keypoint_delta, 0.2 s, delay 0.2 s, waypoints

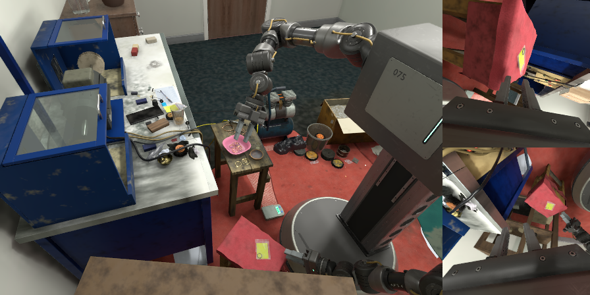R 79 674 709, -33 80 -51, 89 44 11, 31. L 274 1039 416, -79 37 49, -32 -93 20, 24. Camera 1456, 0 72 70, 100 0 0

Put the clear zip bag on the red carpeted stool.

R501500499498499501498500501 L528482484500500499500500499
